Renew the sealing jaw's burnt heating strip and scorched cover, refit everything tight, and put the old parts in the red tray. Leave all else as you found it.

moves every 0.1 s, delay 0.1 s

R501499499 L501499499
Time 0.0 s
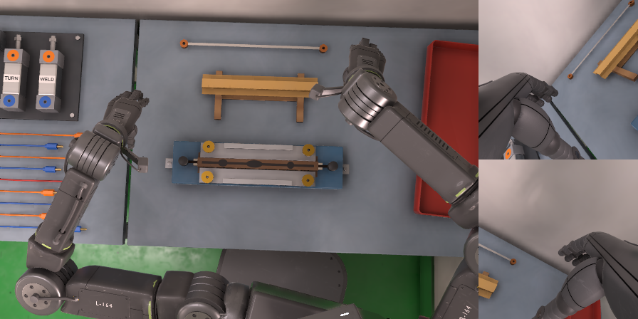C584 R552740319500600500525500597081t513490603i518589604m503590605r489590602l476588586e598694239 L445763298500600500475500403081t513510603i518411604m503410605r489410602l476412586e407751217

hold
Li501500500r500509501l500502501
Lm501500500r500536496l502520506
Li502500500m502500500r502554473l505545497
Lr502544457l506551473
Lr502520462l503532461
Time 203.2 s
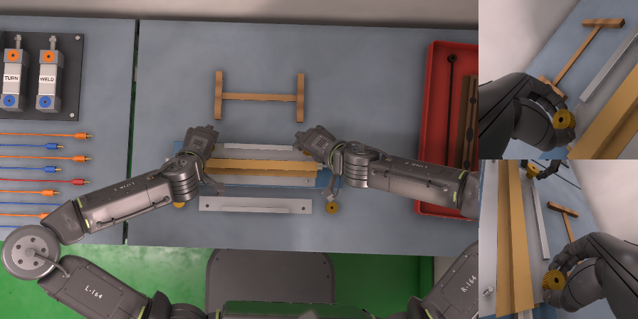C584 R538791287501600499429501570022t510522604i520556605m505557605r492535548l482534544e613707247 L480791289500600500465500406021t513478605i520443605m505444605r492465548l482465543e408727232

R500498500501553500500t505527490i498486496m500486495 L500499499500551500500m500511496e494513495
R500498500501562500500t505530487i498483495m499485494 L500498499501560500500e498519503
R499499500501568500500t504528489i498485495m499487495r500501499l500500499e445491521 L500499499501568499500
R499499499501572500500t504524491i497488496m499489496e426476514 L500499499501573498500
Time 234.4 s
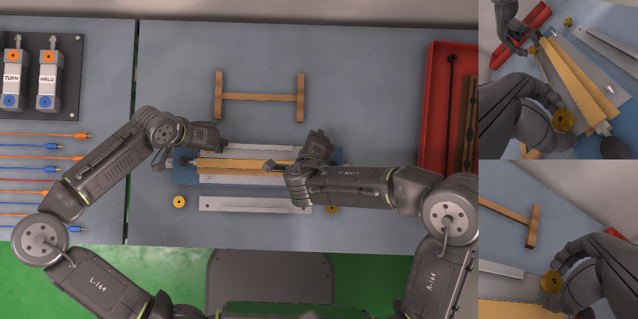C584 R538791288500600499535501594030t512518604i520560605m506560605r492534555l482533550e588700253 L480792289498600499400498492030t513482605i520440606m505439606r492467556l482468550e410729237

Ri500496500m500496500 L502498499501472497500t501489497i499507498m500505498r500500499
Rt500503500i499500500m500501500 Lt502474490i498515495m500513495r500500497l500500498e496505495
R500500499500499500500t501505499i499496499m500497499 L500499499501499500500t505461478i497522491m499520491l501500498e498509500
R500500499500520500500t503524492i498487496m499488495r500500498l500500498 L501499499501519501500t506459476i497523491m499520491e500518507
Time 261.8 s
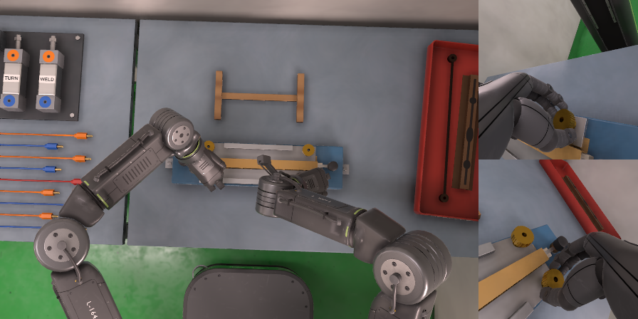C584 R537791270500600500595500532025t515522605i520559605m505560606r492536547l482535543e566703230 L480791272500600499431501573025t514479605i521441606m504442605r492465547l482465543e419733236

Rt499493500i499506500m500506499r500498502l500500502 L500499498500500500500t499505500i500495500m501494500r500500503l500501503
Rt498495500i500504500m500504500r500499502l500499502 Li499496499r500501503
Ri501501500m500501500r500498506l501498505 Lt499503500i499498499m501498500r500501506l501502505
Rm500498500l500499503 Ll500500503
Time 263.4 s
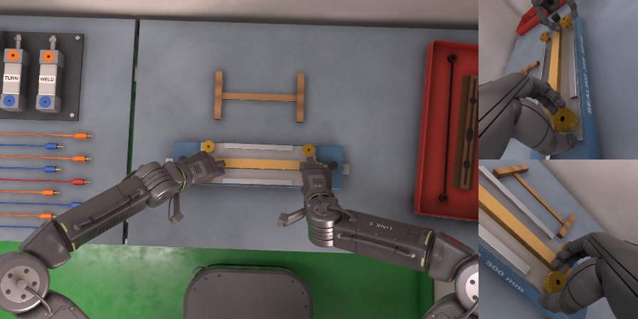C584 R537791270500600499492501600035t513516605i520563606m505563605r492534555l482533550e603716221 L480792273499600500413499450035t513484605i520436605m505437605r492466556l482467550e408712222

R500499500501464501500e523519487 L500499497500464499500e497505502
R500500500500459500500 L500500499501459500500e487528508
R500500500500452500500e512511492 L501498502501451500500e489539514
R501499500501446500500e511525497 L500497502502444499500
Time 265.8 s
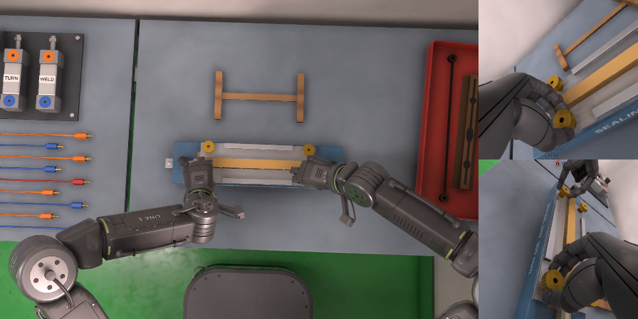C584 R537792270502600499409502541021t511521604i520554605m505555604r492534549l482533545e610720217 L480791272499600499502499400020t513477604i520444605m504445605r492466550l482467545e416712228

R500498498500537501500t504527490i498491497m500493497l500501499e479468498 L499499499501538499500t500493498i499503499m501503499r500499498l500499499
R499498498500535500500i498490497m500492497r500501499e498498501 L499499499500536499500t500490498i499505499m501504499
R499499499500540500500t506529489i498487496m500488496r500501499l500501499e511523506 L499500499500540500500t500485496i499507498m500506498l500499500
R499498500501547500500i498486495m500486495r500501499e513538513 L500499499500546500500t500479493i498511497m500509496r499499500e488508493
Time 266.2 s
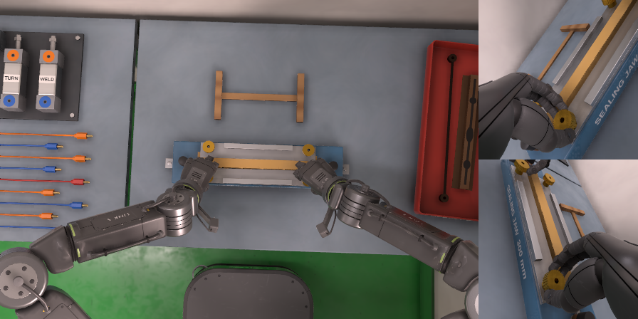C584 R537792270500600499436501577020t509523604i520555605m505556604r492534548l482534543e603707215 L480791272500600500456500410022t514478604i520443605m505445605r492466548l482466543e405720223

R500498501502554500500t508529489e503538519 L500499499501552500500r499499499e486527498
R500498501502559500500t508526490i498487496m499486495r500501499 L500499500501557499500t501478492i498512496m500511495e488547504
R499498500501563499500t508523492i498488497m499489497e464502529 L499499500501562499500t502475491i499513496m500512495r500499499
R499499499500567499500t507520493i498490497m499491497e440477529 L499499499500568498500t501474490
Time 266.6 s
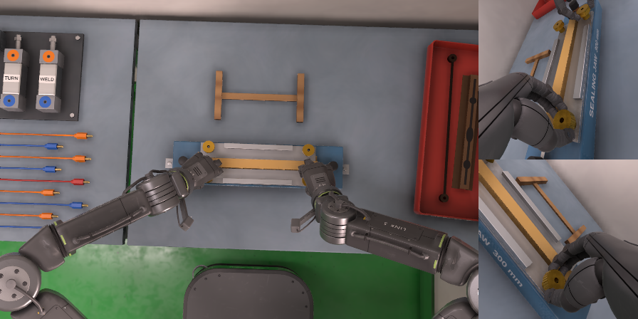C584 R537792270499600499487501599020t510523604i520555605m506556604r492535547l482535543e605717220 L480791272499600500416499446020t513477604i520444605m505445605r491465547l482465543e400727221

R499499499500572499500t506518495i498491498m500492498e418458524 L499499499499573498500
R499499499500571498500t505514496i498492498m500493498e408452515 L500499498499573498500t500476491
R499498499501566498500t504512497m500494499e414462508 L500499498499567498500t500478492m500511496e541512531
R499498499501559498500t503511497i499492497m500495498 L500499497499560498500t500479493i497512497e544495528
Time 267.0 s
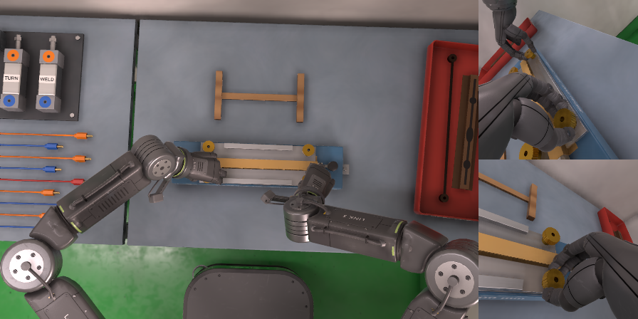C584 R537792270498600499560502580021t512523604i520556606m505557605r492536547l482535543e584707228 L480791272499600500402499520020t514476604i521443605m505444605r491464547l482465543e406738228

R499498499500547498500t502507499i499496499m500497499 L500499498500547499500t500488497i498507499m500507498e542477522
R499499499500530499500t500501500i500499500m500499500 L500499498500530500500t501499500i500501500m500501500
Rt500499500i500501500m500501500 Lt502500500i501499500m500499500
Ri500502500m500501500 Lt501501500i501498500
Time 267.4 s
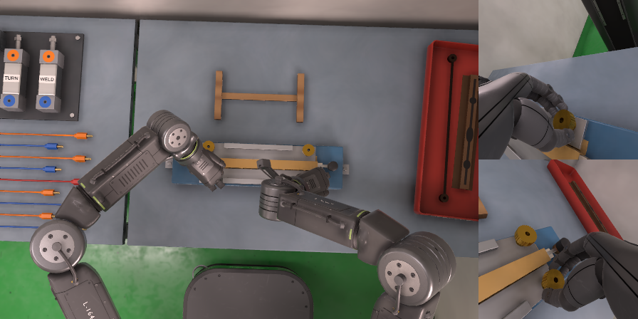C584 R537791270499600500593501536023t512522605i520557606m505557605r492536547l482535543e567703229 L480791272501600499428501570022t512478605i520443606m505444605r491464547l482465543e418734236

Rt501498500i500502500m500502500 L499499499t501501499i500497499m500498499
Rt501498500i500502500m500502500 Lt501502500i500497500m500498500
Rt500494500i500506500m500506500r500499502l500499501 Lt500506500i500495500m500495500r500500501l500501502
Rt500495500m501506500r500498505l500498504 Lt500505500i499497500m500494500r500502505l500501503
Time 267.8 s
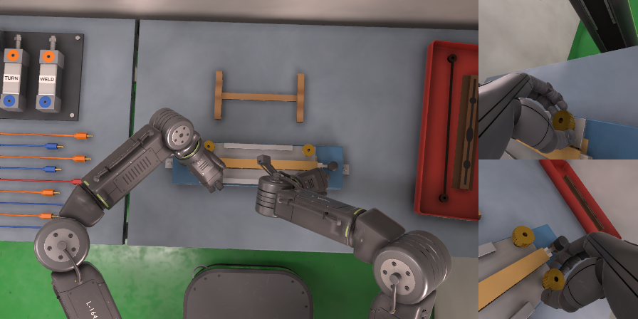C584 R537791270499600500595501532027t513520605i520559606m505560605r492536547l482535543e566703230 L480791272500600499431501573027t513480604i521440605m505441605r491464547l482465543e419733236

R501499499i500503500m501503500r500499504l500499503 Lt499503500i499498500m500496500r500501504l501502503
Rm500499500r500498503l501498503 Lm500499500l501501504
Ri500499500m500498500r500500504l501499504 Lm500501500r500502503
Lr500502503l500500503
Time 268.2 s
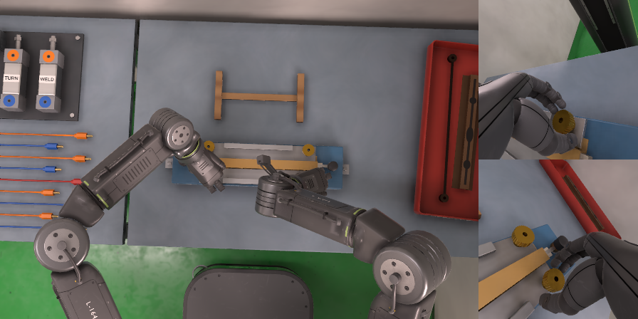C584 R537791270499600500595501532036t512516605i520564606m505565606r492534551l482533546e566703230 L480791272500600499431501573035t513484604i520437605m505436605r492465551l482467547e419733236

Rr500501503
Rr500500502
Lr500499501
hold
Lr500499501
hold
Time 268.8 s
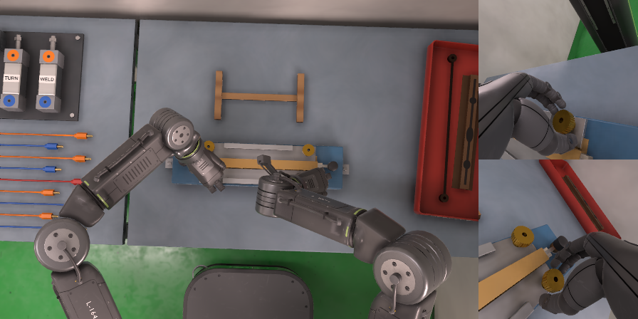C584 R537791270499600500595501532036t512515605i520563606m505564605r492534556l482532550e567703230 L480791272500600499431501573035t513484604i520437605m505437605r492466555l482467550e419733236

hold
R502500499 L501499499
hold
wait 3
R500499499500475500500e509492494 L501499499501475500500e483494490
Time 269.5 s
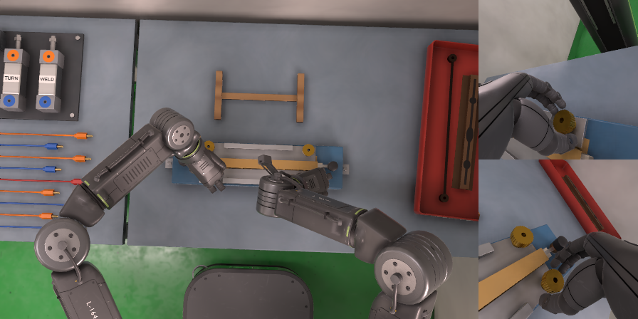C584 R538791270499600500595501532036t512515605i520563606m505564605r492534556l482532550e567703230 L480791272500600499431501573035t513484604i520437605m505437605r492466555l482467550e419733236

R501498499500450500500 L501499499501450500500
R500498498500431500500e548495485 L500498498500430500500e456481469
R499498496500424500500e575518486 L500498497500424500500e458480466
R499499497500426500500e590542486 L501498498500425499500
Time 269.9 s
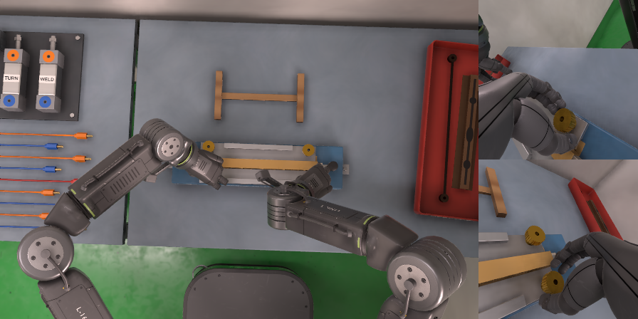C584 R538791271499600499574501568036t512515605i520563606m505564605r492534556l482532550e574701227 L480791272499600500408499539035t513484604i520437605m505437605r492466555l482467550e411730231

R501499499501429500500e590554482 L503499499501429498500
R503499500502439501500e575552479 L503498499501438498500
R503498500503449501500 L501497498501450498500e528438489
R503498500502458501500 L499497497500459498500e524458493
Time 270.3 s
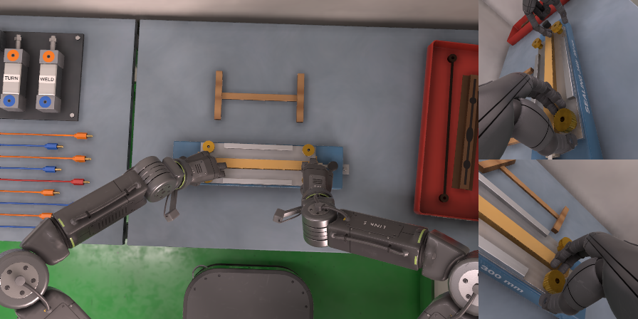C584 R537791270500600498502502600036t512515605i520563606m505564605r492534556l482532550e600714222 L480792273498600500409498459035t513484604i520437605m505437605r492466555l482467550e406716222

R501499500501463501500e526519485 L499498497500463498500e507488497
R500500500500463500500 L500499498500463499500e495511503
R500500499500457500500 L500499500501456499500
R500499500501450500500e512513493 L501498502502449500500
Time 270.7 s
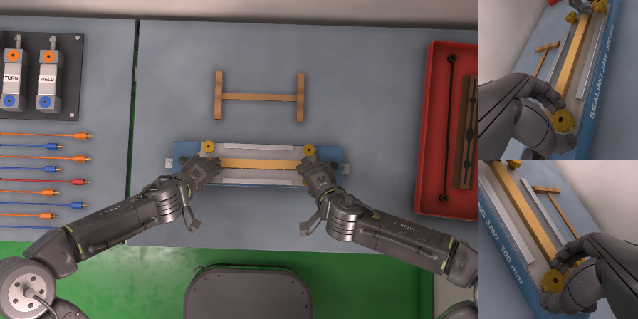C584 R537791270500600499457501590036t512515605i520563606m505564605r492534556l482532550e610721217 L480791271499600499435499424035t513484604i520437605m505437605r492466555l482467550e411707221

R501498500501444501500e513532498 L500497501502443500500
R501498501501440501500 L501498501502438500500
R501499500501435501500 L501499500502435500500e547496525
R500499499500430502500 L501500500501430500500e563486523
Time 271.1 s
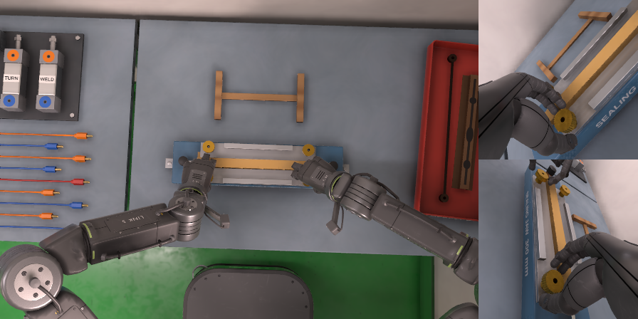C584 R538791270502600499414502552036t512515605i520563606m505564605r492534556l482532550e614728216 L480791272500600499490499401035t513484604i520437605m505437605r492466555l482467550e415710226

R498499498500426502500t500503500i500495500m500497500 L500500498500427501500t500497500i500503500m500503500e581473515
R497499498500429503500t500505500i500493500m500495500 L500499498500430501500t500495500i500505500m500505500e583471507
R498499498500435502500t500505500i500493500m500495500e460507533 L500498498501436501500i500505500m500505500e570482504
R498499498500445501500t500505500i500495500m500494500e457487529 L500498499501445501500t500496500i500505500m500505500e553494504
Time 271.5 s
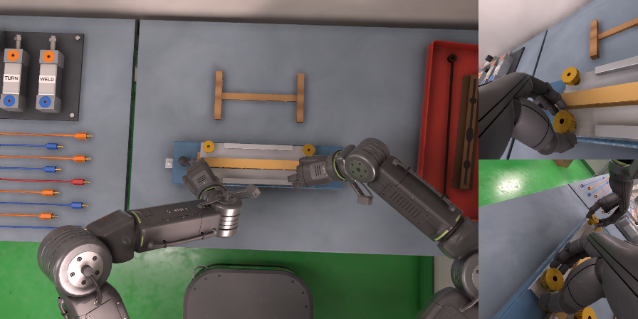C584 R538791270501600500403501475030t513518605i520559606m505561606r492534556l482532550e608738224 L480791272500600499563499423030t513482604i520440605m505439605r492466555l482467550e437704232

R498499499500463500500t500504500i499499499e467479519 L500499499501463501500t500499500i500501500m500501500
R499499499500480500500t500505499i499495499m500497499 L500499499500480500500t502486496i499506498m500506497r500500499l500500499
R500499499t501520493i498488496m500492496r500500498l500501499 Lt504468487i498514495m499514493r500500498l500500498
R500499499500503500500t502532486i498481494m499486493l500500498 L500499499500503500500t507456473i497522490m499522488
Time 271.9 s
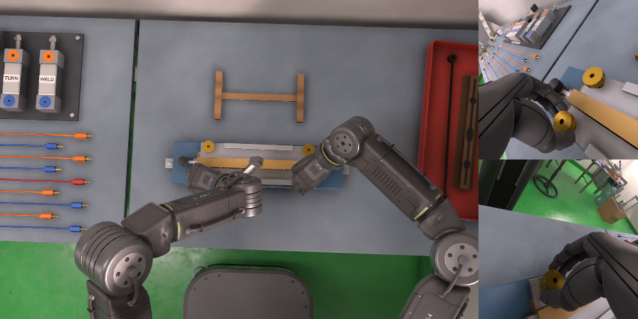C584 R538791270500600500426500433024t514521605i520557606m505557606r492534556l482532550e597734231 L480791272499600500592501461023t512479604i520444605m505443605r492466555l482467550e450702232

R500499499500527499500t502532485i498482493m499486493r500500497 L499499499500527500500t507457474i497522491r500500498l501500498e490492494
R499499499500551499500t502531486i497481493m499485493l501500498 L498499499500551500500t507457474i496524490m500523489r500500498l501499498e467493492
R499498499501569499500t502528488i496482494m500485494r500500498l501501498 L498499499500569500500t506459476i495522491m503521490r500500498e445499491
R499498499501575500500t504525491i497484495m501486495r500500498 L498499498499575500500t504463480i495517493m503518492r500500498l500500498e421519493
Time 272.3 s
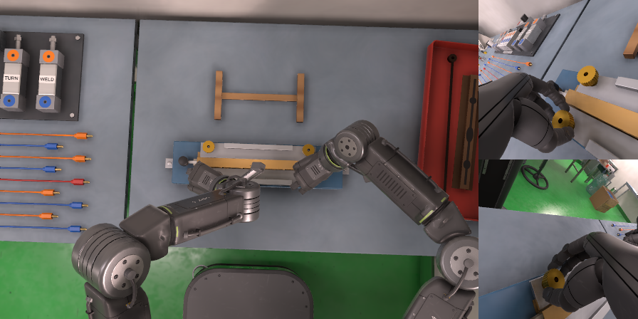C584 R538792270501600500413501450019t511524604i521555605m504557605r492534553l482533547e601732228 L481791272499600500582501443017t513476604i523447604m502445604r492466552l482467547e447700231

R498498500501573501500t504521493i498486496m501489496r500500498l500500498 L499500498500573500500t502469486i498515495m502514494r500500498l500500498e411537493
R499499500501568502500t503516495i498488497m500491497r500500498l500500498e508457476 L499500498500568499500t498477491i501511496m503509496r500500498e410552489
R499499500501559503500t502510497i497492498m500494498r500500498 L500499499501560499500t497486496i498507498m500506498r500500498l500500498e423554486
R499498499501549503500t502508498i498494498m500496499r500500498l500501498e471440492 L499499500501550499500t498491498i499505499m500505499r500499498
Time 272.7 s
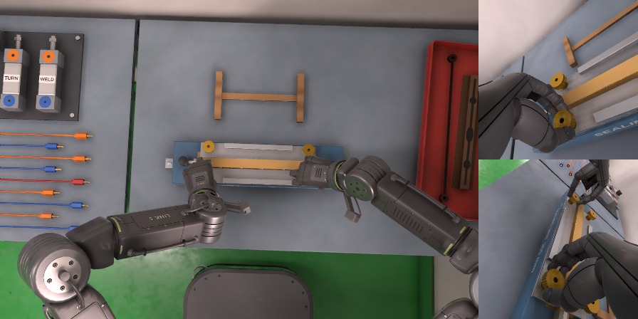C584 R538792270503600500404503529020t512522604i522555606m505556605r492534550l483533545e610722218 L480791272500600499515499401020t514477604i520445605m505444605r492466550l482466545e421709229

R500498498500541502500t501506499i498495499m500498500r499501498l500501499e472452496 L498499500502543499500t499493498i499504499m500505498l500499499
R500499498499536501500t501509498e486479499 L499499500501538499500t500490498i499505499m500506498l500499499e471520486
R500499498499536501500t501514497i498493498m500495498l500501500e504508502 L499500499501538500500t500484495i498508498m500508497r500499499
R500499499501543500500t502514496i498491497m500493497r500501499e514531507 L500500499500543500500t500477492i498512496m500511496e483513490
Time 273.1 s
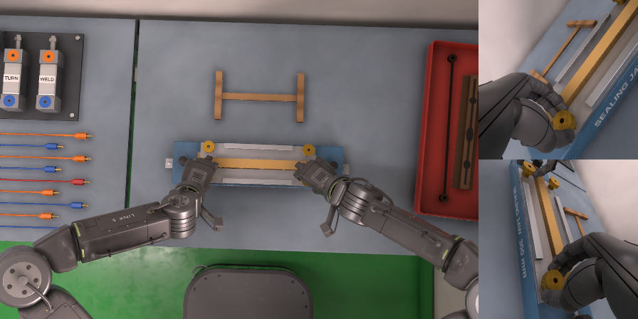C584 R538792270501600499431501572022t512522604i521555606m505557606r492534548l482534543e603706215 L480791272500600500463500407021t513478604i520444605m505444605r492465548l482465543e406719224

R500499500502551500500t504513497e513542514 L500500499500550500500t501474490i498513495m500512495
R501498501502558500500t505513496i498490497m500491497r500501499l500500499 L500499500500556499500t502473489i498514495m500513494r499499499e486531498
R501498500501562501500t505517495i498489497m500490497 L499499501501561498500m500514494
R500499500501565500500t504519494i498487496m500490496e457494529 L499499500500565497500m500513495
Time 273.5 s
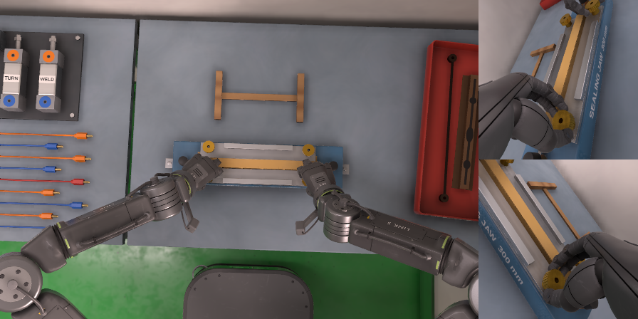C584 R537792270500600499476501597021t512523604i520555606m505557605r492535547l482535543e606716219 L480791272498600499422498438020t511477604i521446605m505444605r492465547l482465543e402723221

R499499499500569500500r500501500e434471527 L499499500500570497500
R500499499500573499500t502519494i498488496m500491497e414455521 L500499500500574497500t502476491
R500499498500570499500t502518494m500492497e409454512 L500499499500571497500t501477491i497512496m500512495
R500498499501564499500t503517495i497489497e423469507 L501499499499565497500t501479492m500511496e542508530
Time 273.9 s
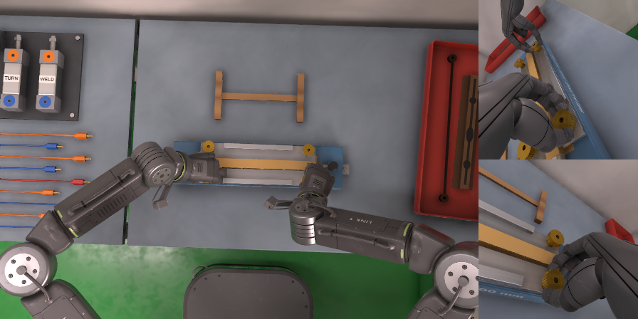C584 R538792270499600499549502587020t512522604i521555606m505556605r492536547l482535542e588710227 L480791272498600500400498508020t512476604i521445605m505444605r491464547l482465543e404736227

R500498498501556499500t502513497i498492498m500494498 L501499499499557498500t501483495i497509497m500509497e546489527
R500498498500540499500t501505499i499497499m500497499 L501499499500540499500t501494499i499504499m500504499e538478519
Rt500499500i501500500m500501500 Lt501500500i501500500m500501500
R500499498500509500500i500501500 L501499499t501500500i501499500m500499500
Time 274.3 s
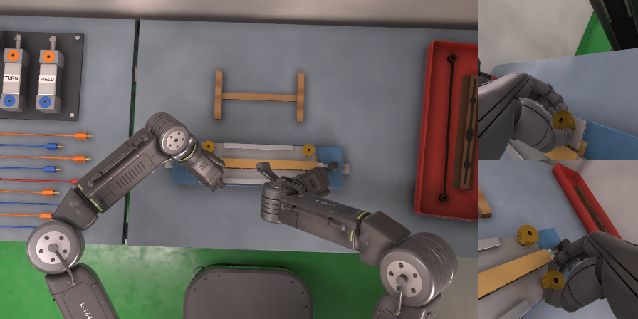C584 R538792270499600500592500539021t512522604i521555606m505557605r492536547l482535542e568703229 L480792272500600499426501567021t512478604i520445605m505443605r491464547l482465543e417735235

Rt500499500i500502500m500502500 L500499499500503500500t500501500i500498500m500498500
Rt500498500i500502500m500502500 L500499499500501500500t500501500i500497500m500497500
Rt500495500i500505500m500505500r500500501l500500501 Lt500505500i500495500m500495500r500500501l500500501
Rt501495500i499507499m500505500r500498503 Lt500506500i499495500m500494500r500501503l500500502
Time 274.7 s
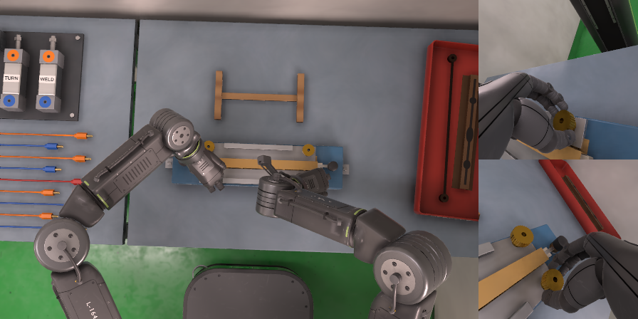C584 R537791270500600500595500532026t512520604i521558606m505559605r492536547l482535542e567703230 L480791272501600499431501573025t513479604i521442605m505441605r491464547l482465543e419733236

Ri499505499m500503500r500497504l500499503 Lt500504500m500497500r501503504l500501503
Rr500499504l501497504 Lr500501505l501502505
Ri499500500r500500503l501499505 Lm500501500l500501503
Rr500500502 Lr500501503l500500502
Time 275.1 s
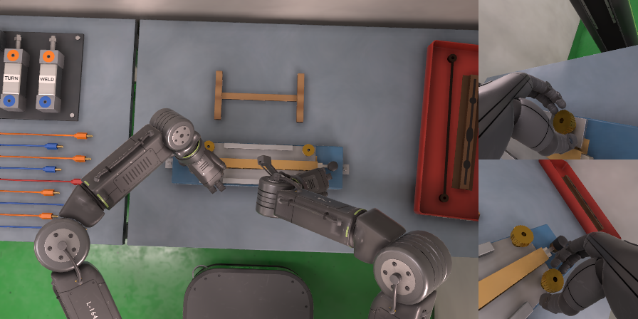C584 R537791270500600500595500532035t512516604i520564605m505564605r492534551l482533545e567703230 L480791272501600499431501573035t513484604i520437605m505436605r492466551l482466546e419733236

R501499499500497500500r500500502 L501499499500497500500r500500502l500500501
R501499499500478500500l500500502 L501499499500478500500r500500502l501501502
R501498499500454500500r500500502e523489488 L500498499500453501500e468491480
R500498499500434500500 L499498499500434501500r500500501
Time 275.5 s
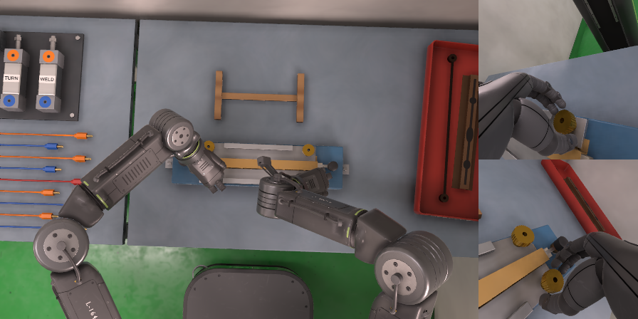C584 R538791270499600500593500537036t512515604i520563605m505564605r492534554l482533549e568703229 L480791272500600499427501569035t512485604i520437605m505437605r492466554l482467549e418733236

R499498497500425500500e567510485 L499498498501425500500
R499498497500426500500e586534486 L501498498501426499500
R501499498501430501500e592553484 L503498499501430498500e487458475
R503499500502438501500e580556480 L504498499501438498500
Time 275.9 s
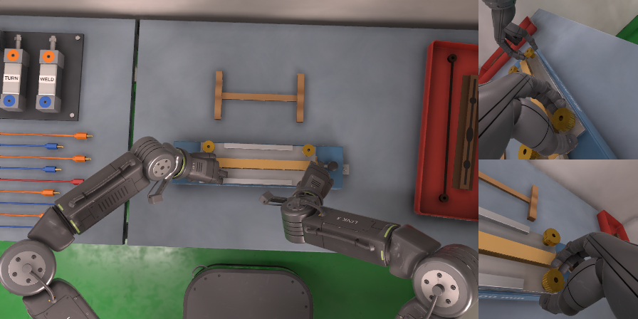C584 R537791270500600498541501591036t512515604i520563605m505564605r492534555l482533550e585704225 L479791272498600500400498498035t512485604i520437605m505437605r492466555l482468550e406726226

R503499500502449501500e558544480 L502497498501449498500e526439488
R503499500502458500500 L500497496500458498500e527452492
R502499500501463500500 L499498496500463498500e513479497
R500499499501464500500 L500499498500464499500e497506502
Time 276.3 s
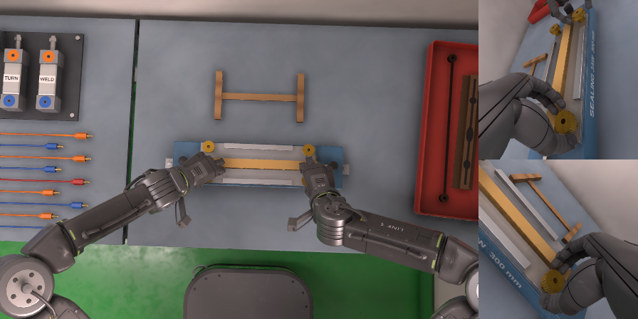C584 R538791270500600499479501598036t512515604i520563605m505564605r492534555l482533550e607718219 L480791272499600500420499440035t512485604i520437605m505437605r492466555l482468550e411708221

R500499499500459500500 L500499500501458499500
R500500500500452501500e511509493 L500499502501451499500
R500498501501447501500e513529498 L500498501502445499500
R500498501501442501500e513550504 L501498501502441500500
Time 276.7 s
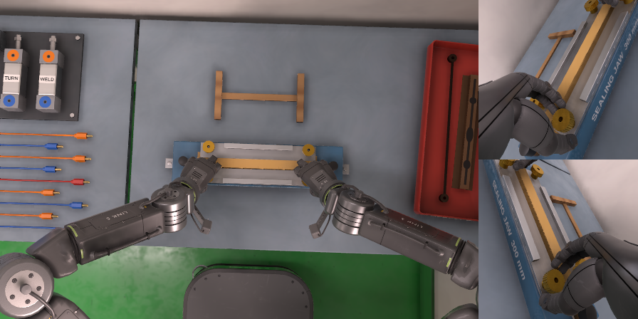C584 R537791270501600499438502578036t512515604i520563605m505564605r492534555l482533550e611719215 L480791272499600499455499411035t512485604i520437605m505437605r492466555l482468550e410710222

R501499500501438501500 L501498500502437500500
R501500499500432501500 L501499500501432500500e557490524
R500499499500426502500t500501500i500499500m500498500 L501500499500428501500t500499500m500501500e577476518
R498499498500427503500t500505500i500495500m500495500e466520534 L500500498500429501500t500495500i500504500m500505500e585470510
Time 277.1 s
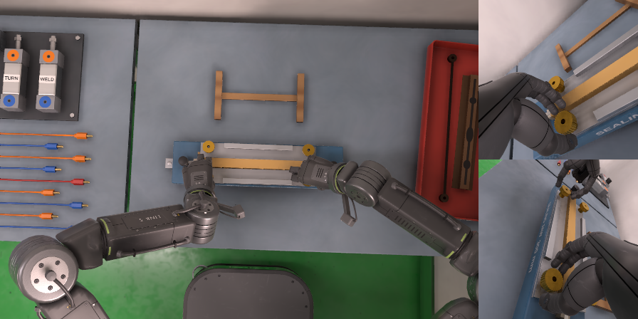C584 R538791270503600500403503523036t512515604i520563605m505564605r492534555l482533550e613734218 L480791272501600500522500402035t513485604i520437605m505437605r492466555l482468550e422709229

R498499498500433503500m500495500e460507534 L500499498500434501500e576478505
R498500497500441502500t500504500i500495500m500495500e456490532 L500498498501441501500t500495500i500504500m500505500
R498499498500457500500t500504500i500495500m500495500e463482523 L500499498500457501500t500496500i500504500m500505500
Rt500504500m500500499 L500500498500475501500t500501500i500504500
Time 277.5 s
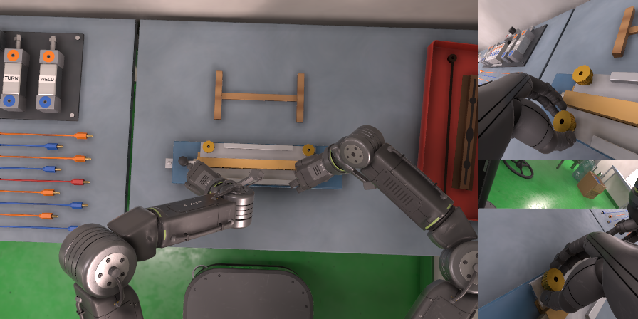C584 R538792270499600500414500448026t513520604i520559605m505559606r492534555l482533550e602738228 L480791272500600500583500444026t512480604i520441605m505442605r492466555l482468550e445702232

Rt500505499m500497499 L500500499t501495499i499501500m500502499
Rt502524491i499489496m500489495r500500499l500500498 L500500499500497500500t503474491i498509497m499511495r500500499l500499499
Rt505539480i497480492m499480491r500500497 Lt506459479i497518493m499519490r500500497l501500498
Rt505540478i497479491m499480490l501500498 Lt507457475i497521491m499522488l501500498
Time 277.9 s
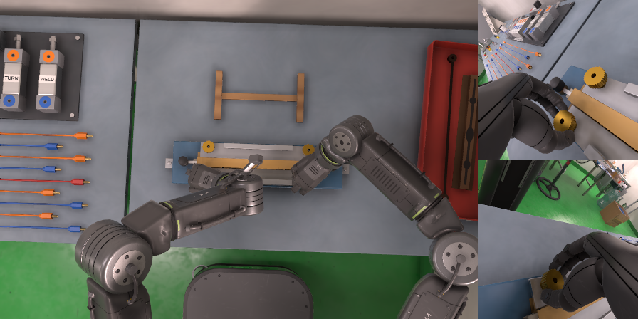C584 R538792270500600500427500432022t513522604i520556605m505556605r492534555l482533550e597734231 L480791272499600500593501463022t512478604i520444605m505443605r492466555l482467549e450703233

Rt505538480i497479492m500480491l501500498 L499499499t505465482i498517494m499519491l501500498
Rt504535482i498480492m503483492r500500498 Lt503472488i499514496m500515494r500500498l500500498
Rt502532485i499483494m504485493r500500498l500500498 L497499499t502474490i500513496m501513495r500500498l500500498
Rt500526490i499486496m502487495r500500498l500500498 Lt502475490i499512496m501512495r500500498l500500498
